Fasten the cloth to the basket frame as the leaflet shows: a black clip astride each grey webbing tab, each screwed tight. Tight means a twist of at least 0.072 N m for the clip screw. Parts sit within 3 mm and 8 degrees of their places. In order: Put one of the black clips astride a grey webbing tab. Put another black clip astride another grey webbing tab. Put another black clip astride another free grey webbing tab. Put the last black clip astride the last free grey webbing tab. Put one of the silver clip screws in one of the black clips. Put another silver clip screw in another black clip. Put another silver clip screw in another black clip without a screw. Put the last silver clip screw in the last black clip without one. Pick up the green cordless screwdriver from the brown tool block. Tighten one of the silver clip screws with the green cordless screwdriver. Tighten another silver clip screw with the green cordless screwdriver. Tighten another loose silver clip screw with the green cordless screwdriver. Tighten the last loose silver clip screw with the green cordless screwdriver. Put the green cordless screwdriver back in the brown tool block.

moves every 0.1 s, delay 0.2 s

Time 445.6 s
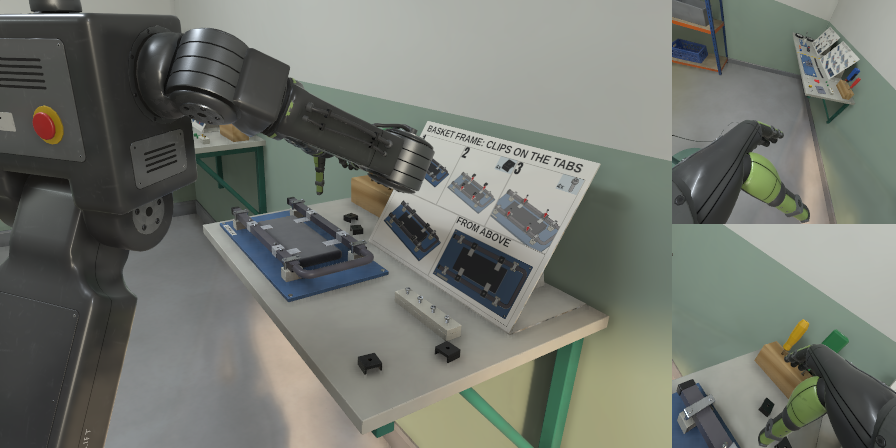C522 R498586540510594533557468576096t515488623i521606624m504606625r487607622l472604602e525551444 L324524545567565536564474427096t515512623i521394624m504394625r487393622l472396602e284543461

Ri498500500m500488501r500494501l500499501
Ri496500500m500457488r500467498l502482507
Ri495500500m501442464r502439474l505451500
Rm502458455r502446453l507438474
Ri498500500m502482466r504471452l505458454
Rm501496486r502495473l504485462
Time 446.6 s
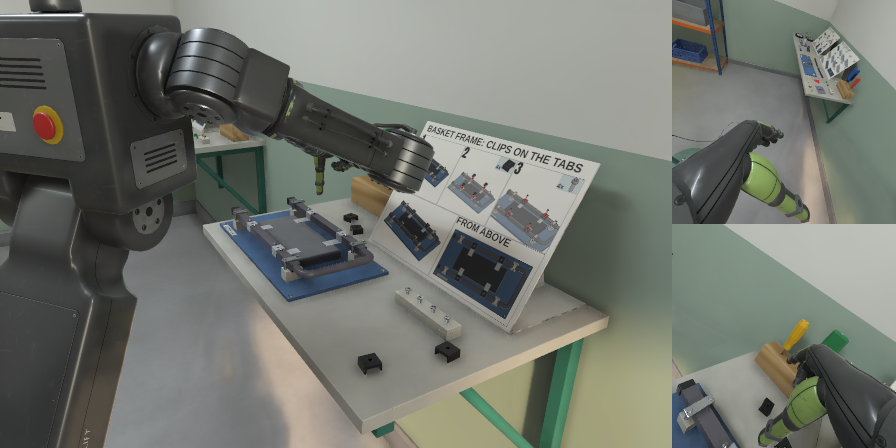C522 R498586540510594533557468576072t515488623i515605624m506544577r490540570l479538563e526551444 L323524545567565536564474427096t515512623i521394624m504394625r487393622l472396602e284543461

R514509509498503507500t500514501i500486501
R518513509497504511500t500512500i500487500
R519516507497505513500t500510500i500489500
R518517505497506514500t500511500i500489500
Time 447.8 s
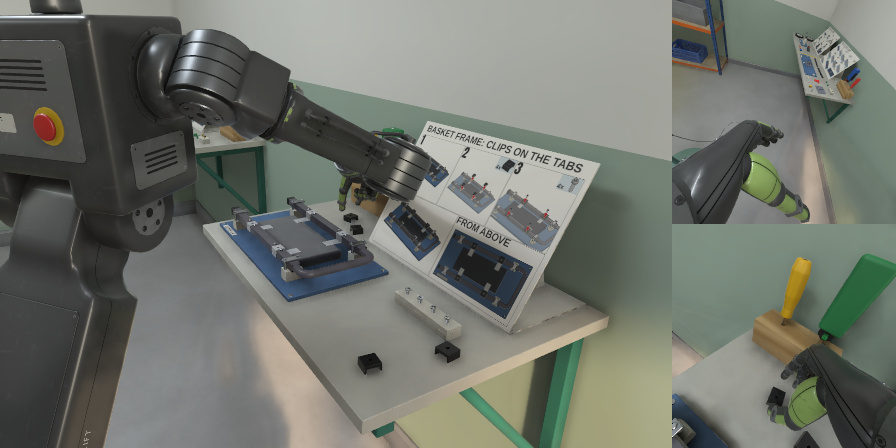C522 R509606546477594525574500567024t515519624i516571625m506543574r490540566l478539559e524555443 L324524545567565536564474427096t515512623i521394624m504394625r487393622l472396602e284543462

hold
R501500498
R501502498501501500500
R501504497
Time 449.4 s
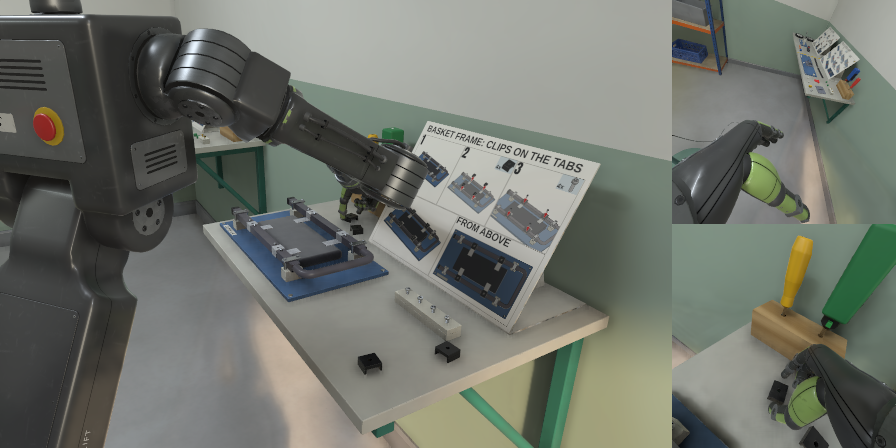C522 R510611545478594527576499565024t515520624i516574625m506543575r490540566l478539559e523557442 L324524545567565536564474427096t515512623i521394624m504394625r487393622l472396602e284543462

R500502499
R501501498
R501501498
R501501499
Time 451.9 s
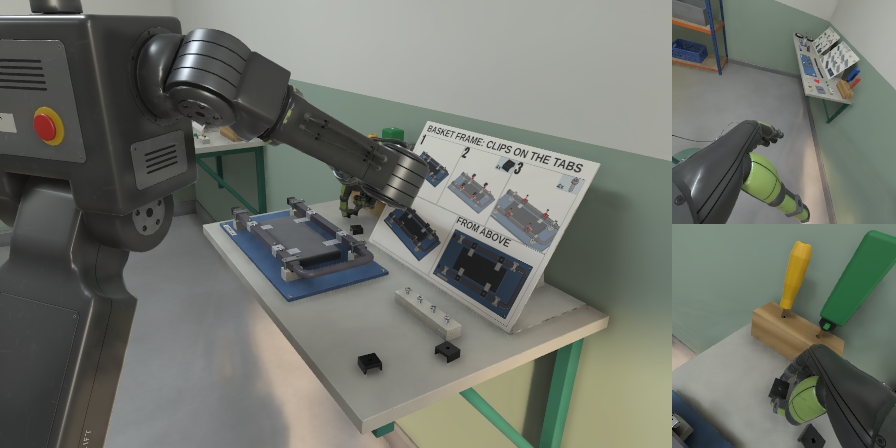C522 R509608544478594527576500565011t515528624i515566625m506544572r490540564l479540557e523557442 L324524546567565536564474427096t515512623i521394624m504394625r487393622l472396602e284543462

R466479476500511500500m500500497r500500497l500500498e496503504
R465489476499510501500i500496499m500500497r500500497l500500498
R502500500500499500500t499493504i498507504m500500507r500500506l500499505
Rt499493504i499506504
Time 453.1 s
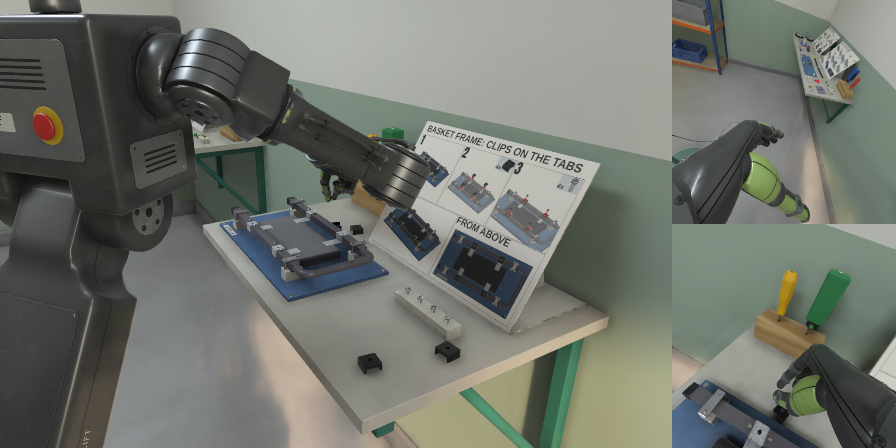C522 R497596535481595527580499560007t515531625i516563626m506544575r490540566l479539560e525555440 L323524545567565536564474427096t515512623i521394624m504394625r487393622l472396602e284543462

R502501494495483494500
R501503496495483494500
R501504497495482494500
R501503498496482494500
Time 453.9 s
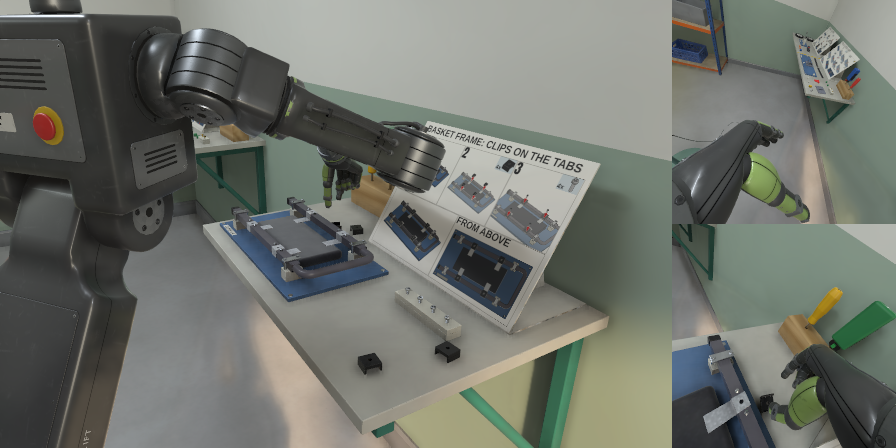C522 R499598532491599505540499592024t515519624i515574625m506544575r490540566l479539560e529549439 L324524545567565536564474427096t515512623i521394624m504394625r487393622l472396602e284543462

R500504498498483493500e504492500
R500504497499482493500
R500504498499482493500
R500505498500483493500
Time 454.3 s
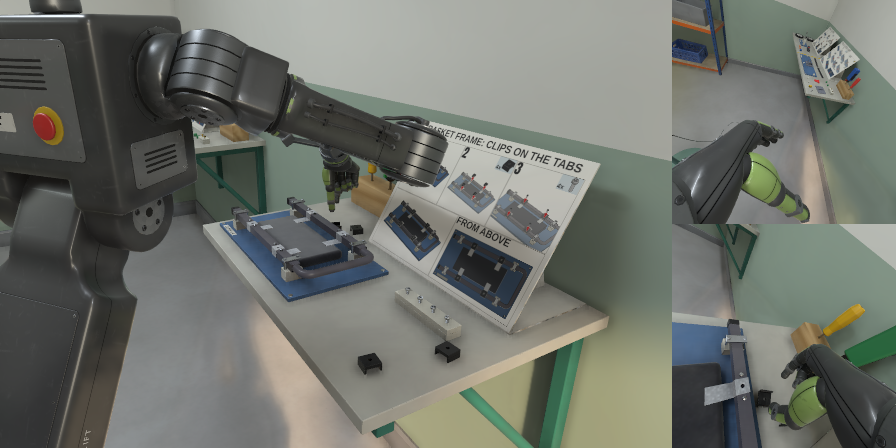C522 R499600531501600500515500599024t515519624i515574625m506544575r490540566l479539560e530546439 L324524545567565536564474427096t515512623i521394624m504394625r487393622l472396602e284543462

R499506498500483493500
R500507497501483492500
R500508497501483493500
R500510497502483493500
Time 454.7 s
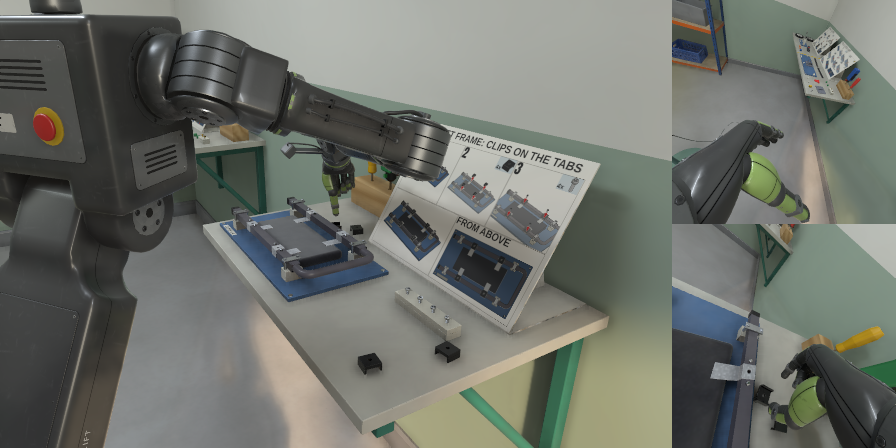C522 R499603531512599501489500599024t515519624i515574625m506544575r490540566l479539560e531545439 L324524545567565536564474427096t515512623i521394624m504394625r487393622l472396602e284543462

R500508498501489495500
R500503498501496498500
hold
hold
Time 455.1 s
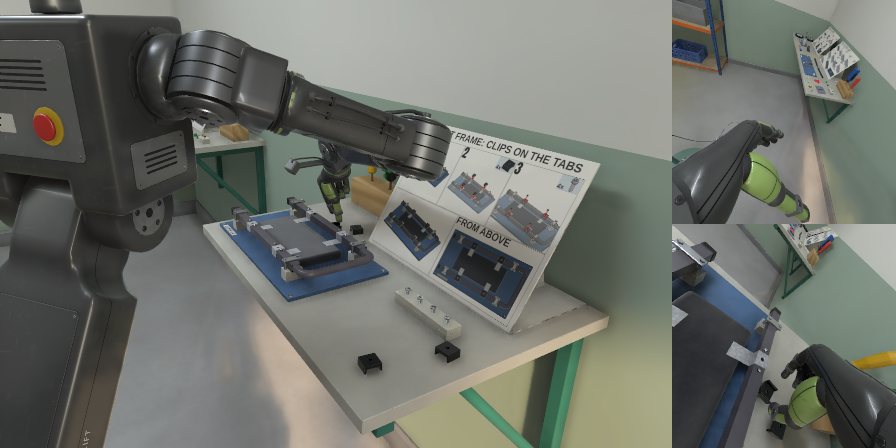C522 R499606530520598506470500595024t515519624i515574625m506544575r490540566l479539560e531545438 L324524545567565536564474427096t515512623i521394624m504394625r487393622l472396602e284543462

hold
R500501499500499498500
R499504499502499495500
R499505498503499493500
R499505497503499492500
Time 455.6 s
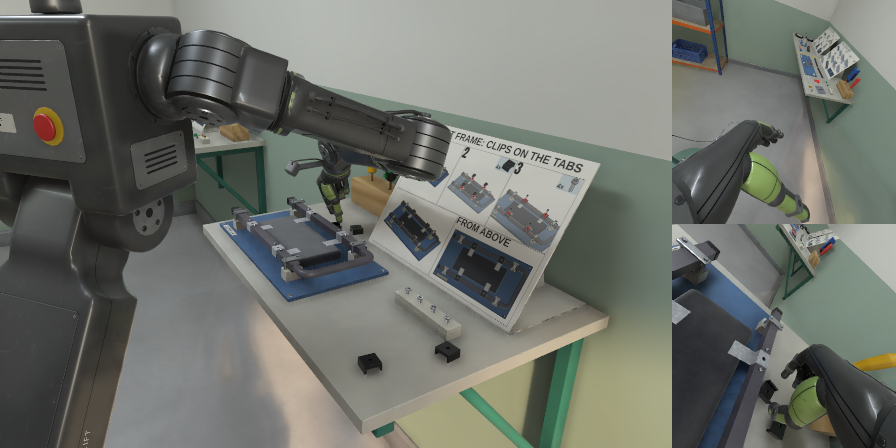C522 R499607530522597507469500595024t515519624i515574625m506544575r490540566l479539560e531545438 L324524545567565536564474427096t515512623i521394624m504394625r487393622l472396602e284543462

R498505498503499492500
R497506498503498492500
R499506498503499493500
R500505499502499494500
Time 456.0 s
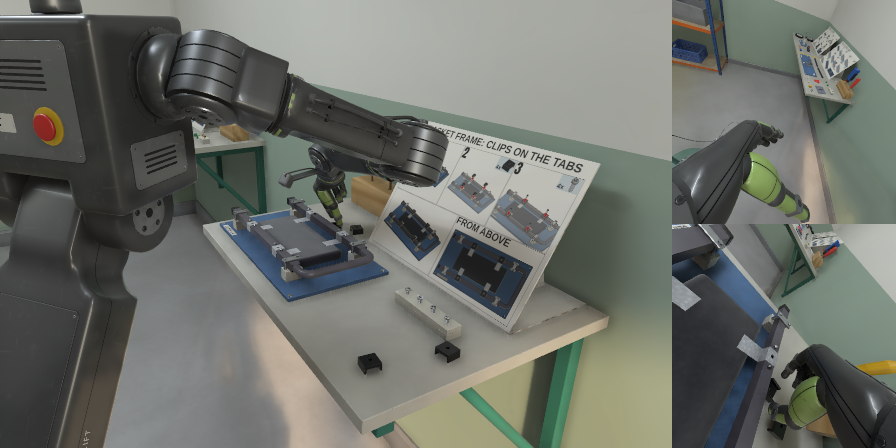C522 R498609530532594511467499595024t515519624i515574625m506544575r490540566l479539560e530548438 L324524545567565536564474427096t515512623i521394624m504394625r487393622l472396602e284543462

R499504499501499496500
R500503499
R500502499
R501501499
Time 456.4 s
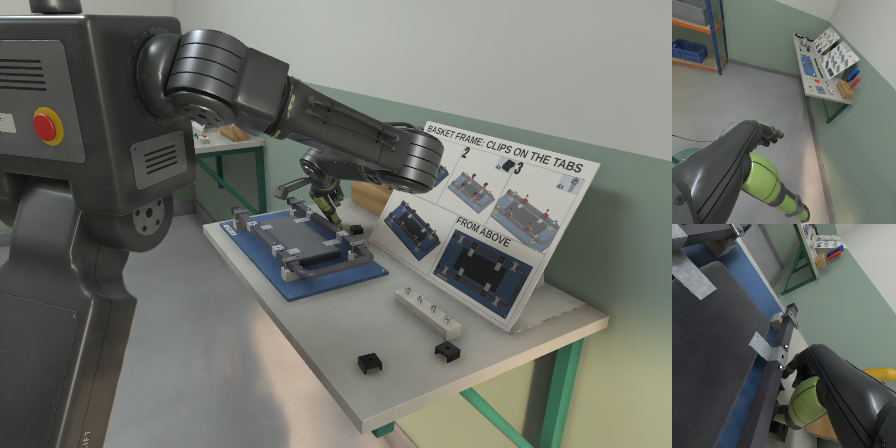C522 R498612530540591515466500594024t515519624i515574625m506544575r490540566l479539560e528550438 L324524545567565536564474427096t515512623i521394624m504394625r487393622l472396602e284543462

R501501499
hold
hold
hold
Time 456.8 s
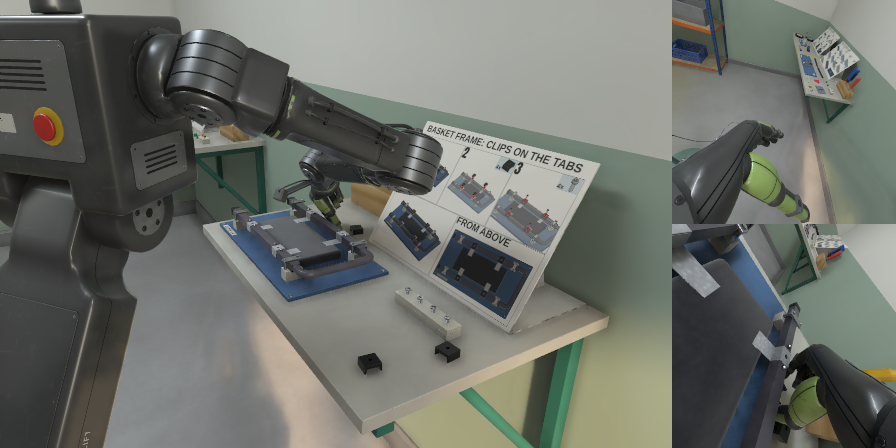C522 R498612530540591515466500594024t515519624i515574625m506544575r490540566l479539560e528551438 L324524545567565536564474427096t515512623i521394624m504394625r487393622l472396602e284543462

Rt500506500i500496500
hold
Rt500506500i500496500
Rt500505500i500496500
Rt500504500i500496500
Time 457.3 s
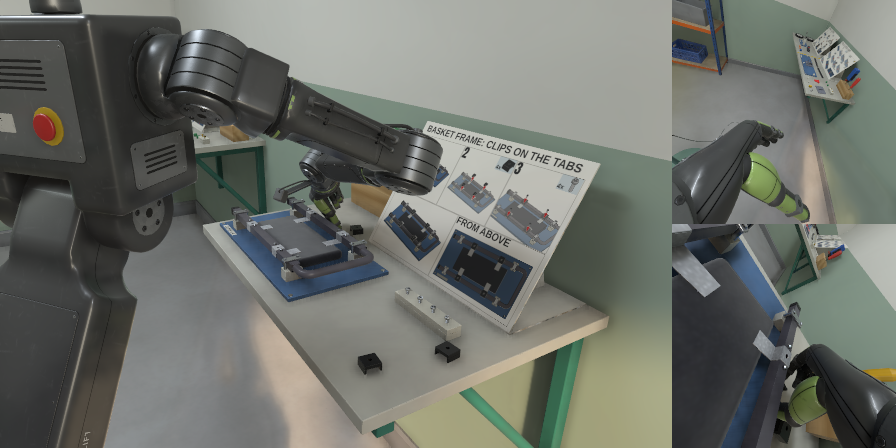C522 R498613530540591515466500594018t515524625i515571625m506544575r490540566l479539560e528551439 L324524545567565536564474427096t515512623i521394624m504394625r487393622l472396602e284543462

Rt500504500i500496500
Rt500503499i500498499m500500499
Rt501508498i501493498m500500498r500500498l500500498
Rt501513496i501488497m500500497r500500497
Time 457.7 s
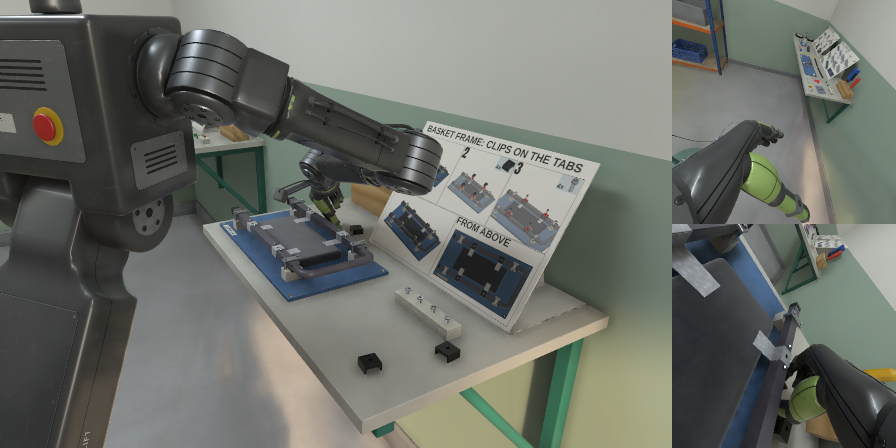C522 R498613530540591515466500594013t515527625i515568626m506544575r490540566l479539560e528551439 L324524545567565536564474427096t515512623i521394624m504394625r487393622l472396602e284543462

Rt501514496i501487497m500500497l501500497
Ri502487496m500500497r500500497
Ri502486496m500500497r500500497l501501497
Rm500500497r500500497
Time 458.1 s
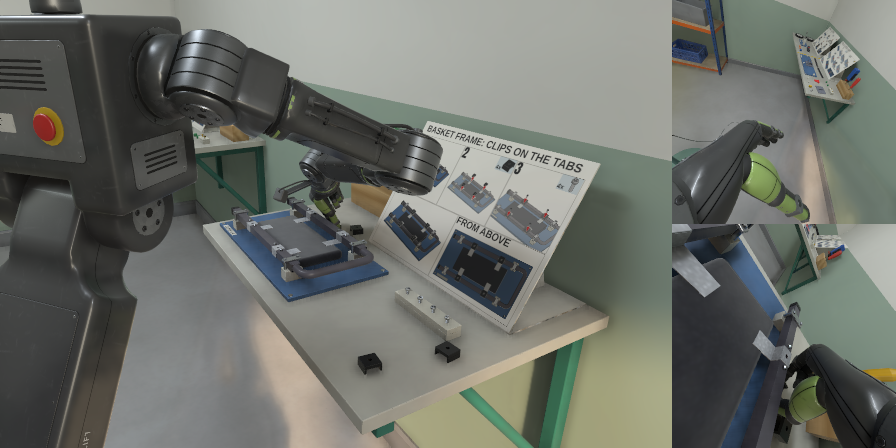C522 R498613530540591515466500594011t515529624i515567625m507544571r490540563l479539557e528551439 L324524545567565536564474427096t515512623i521394624m504394625r487393622l472396602e284543462

Rm500500497r500500497l500500498
Ri502487497m500500497r500500497l500500498
R500491498500499501500
R500478498499498504500m500500497r499501498l500501498
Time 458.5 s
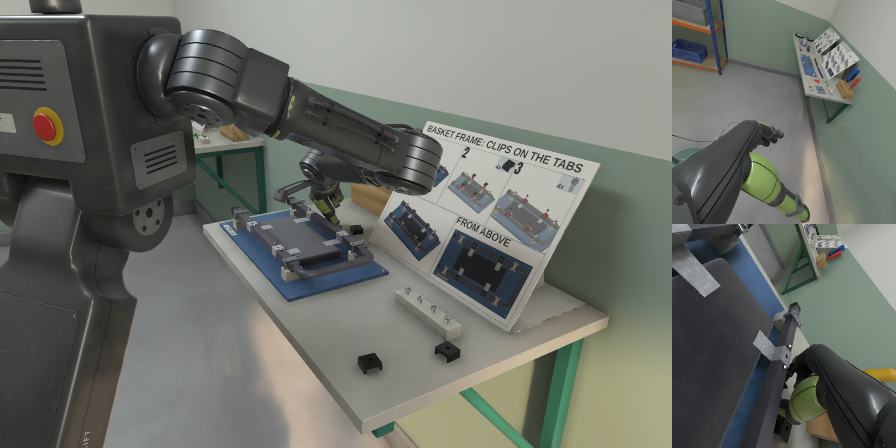C522 R498613530540591515466500594011t515529624i515567625m507544567r491540560l479540554e528551439 L324524545567565536564474427096t515512623i521394624m504394625r487393622l472396602e284543462

R499470497498496508500e511478496
R495470495497493512500e512475495
R491476493495491515500m500501498r500501499l500501499
R488483492494490516500
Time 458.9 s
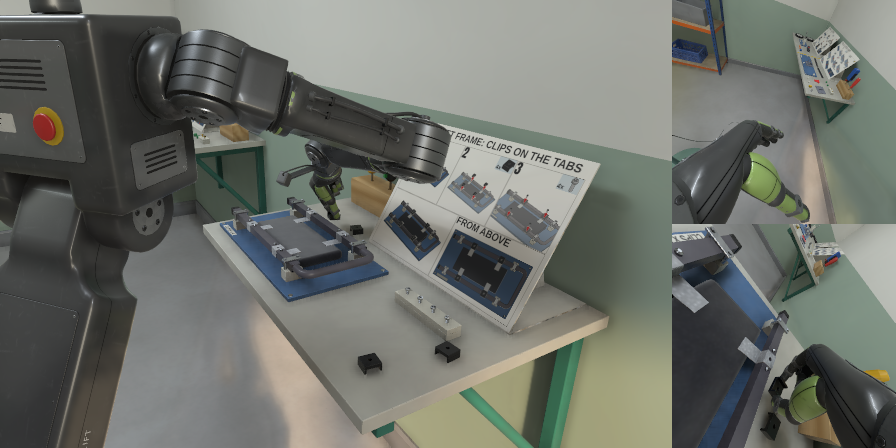C522 R496602529529595514460498592011t515529624i516567625m507544564r490541557l479541552e532543437 L324524545567565536564474427096t515512623i521394624m504394625r487393622l472396602e284543462

R489487493494491516500
R489491494493491515500r500502499
R490493494493491515500
R490494494493491515500
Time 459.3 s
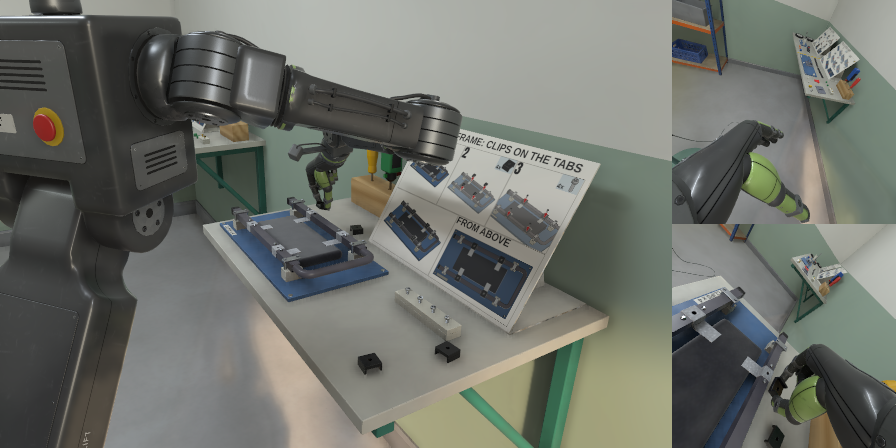C522 R491597526508599509450496586012t515529624i516567625m507545563r490542556l478542551e534538436 L324524545567565536564474427096t515512623i521394624m504394625r487393622l472396602e284543462

R491494494492491515500
R490495494491491515500
R490495495491491514500
R490495495491490513500
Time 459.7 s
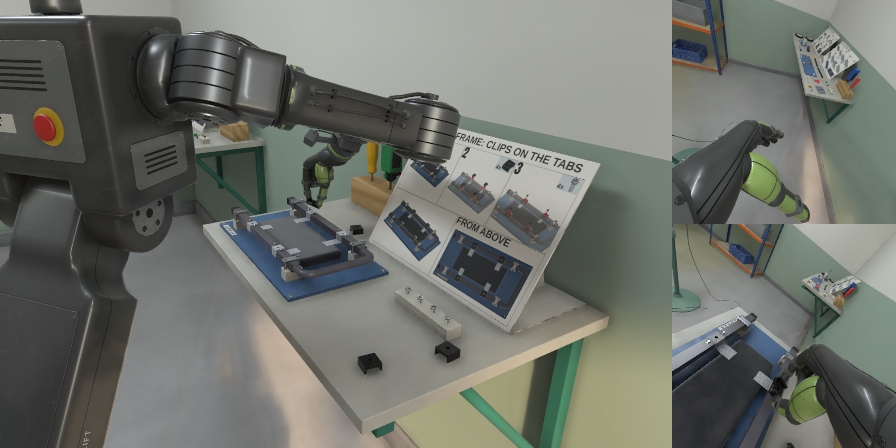C522 R486595524486599497439494579012t515529624i516567625m507545563r490543556l478542551e534538437 L324524545567565536564474427096t515512623i521394624m504394625r487393622l472396602e284543462

R490495495490490513500
R490496495489491513500
R489496494489491513500
R488496494489491512500
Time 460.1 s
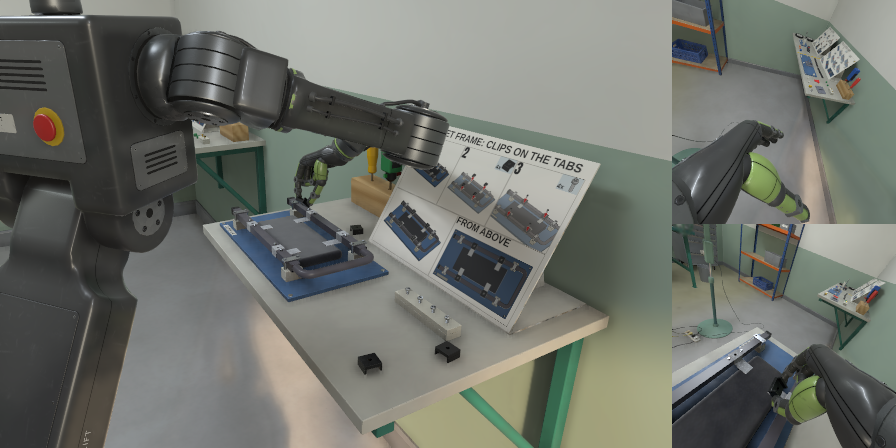C522 R481593521467592478429491570012t515529624i516567625m507545563r490543556l478542551e529542445 L324524545567565536564474427096t515512623i521394624m504394625r487393622l472396602e284543462

R487496493489491511500
R485497493489491511500
R485504492488491511500t502513496e483507522
R485514492487491511500
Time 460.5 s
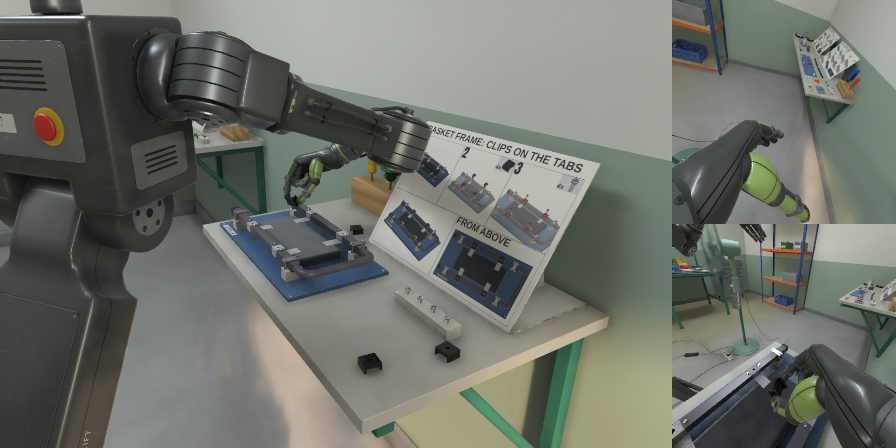C522 R475591519457581461423489563012t515529624i516567625m507545563r490543556l478542551e525545451 L324524545567565536564474427096t515512623i521394624m504394625r487393622l472396602e284543462

R488521494488492509500
R493525496490493507500
R498519498494495504500
R500508498497498502500
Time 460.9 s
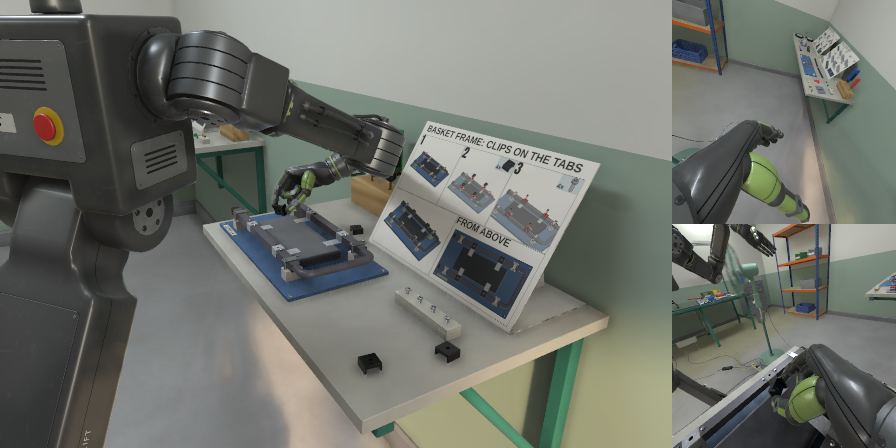C522 R469597516452566442417488555012t515529624i516567625m507545563r490543556l478542551e516550460 L324524545567565536564474427096t515512623i521394624m504394625r487393622l472396602e284543462

R500501498
hold
R501499499
hold
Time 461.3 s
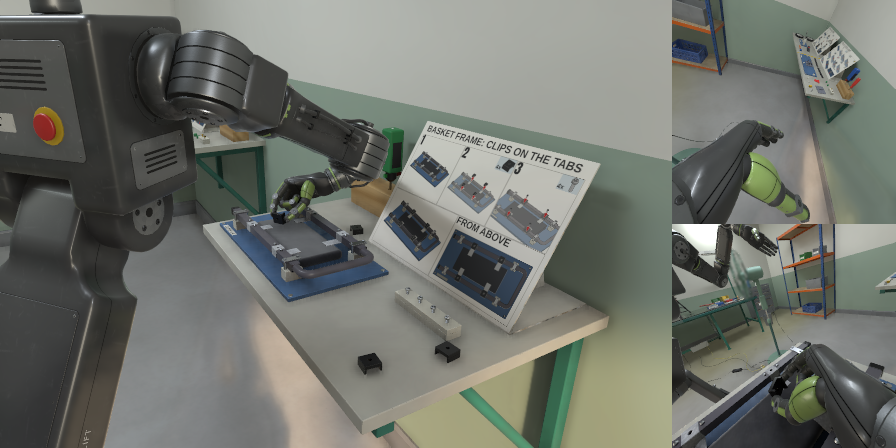C522 R469601515452562438416488553012t515529624i516567625m507545563r490543556l478542551e510553465 L324524545567565536564474427096t515512623i521394624m504394625r487393622l472396602e284543462

hold
R500500500500500499500
R500502500
R501504501499500498500
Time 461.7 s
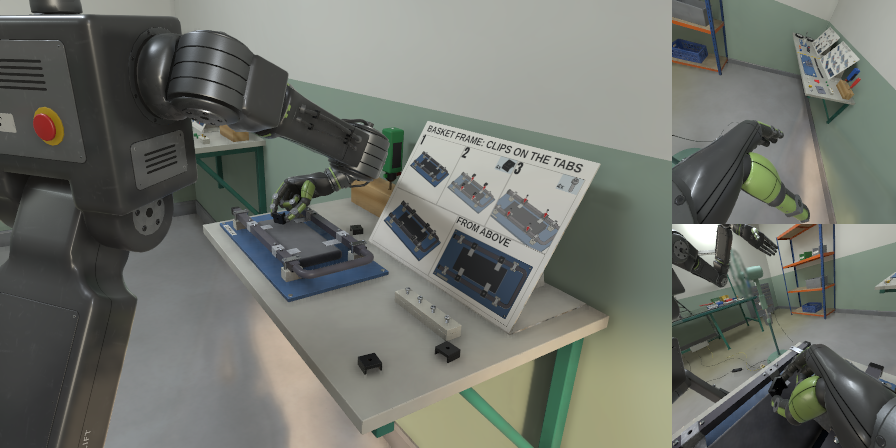C522 R469601516452562438416488553012t515529624i516567625m507545563r490543556l478542551e510553465 L324524545567565536564474427096t515512623i521394624m504394625r487393622l472396602e284543462

R501504501
R500503500
R501503499500500499500t503513497
R501503499
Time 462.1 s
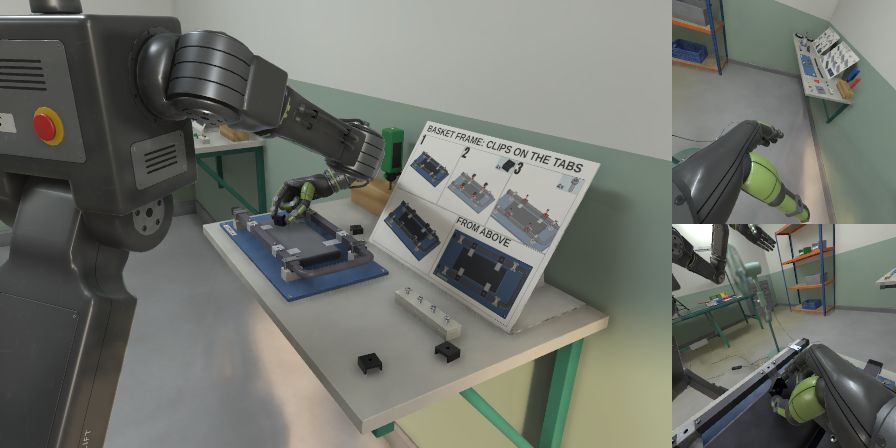C522 R469603516453562437416490553012t515529624i516567625m507545563r490543556l478542551e508553466 L324524545567565536564474427096t515512623i521394624m504394625r487393622l472396602e284543462

hold
R500501499
R500501499
R500501498
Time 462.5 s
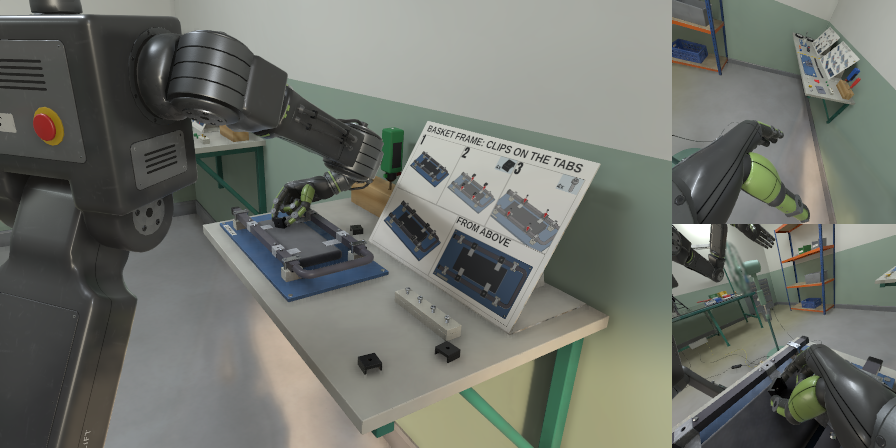C522 R469604516454562437416491553012t516529624i516567625m507545563r490543556l478542551e508553467 L324524545567565536564474427096t515512623i521394624m504394625r487393622l472396602e284543462

R500501498
R500499499
hold
hold
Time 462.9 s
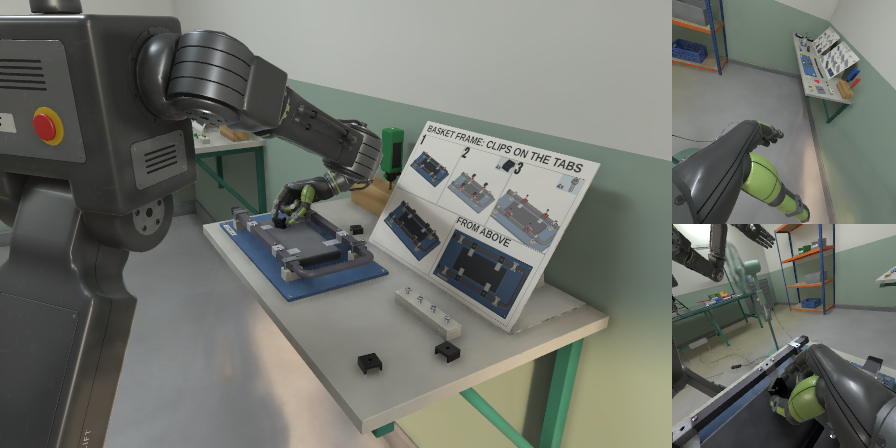C522 R469604516454562437416491553012t517529624i516566625m507545563r490543556l478542551e507553467 L324524545567565536564474427096t515512623i521394624m504394625r487393622l472396602e284543462

hold
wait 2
Rt500508498i501492498
Rt500501500i500499500
Rt500498500i500502500
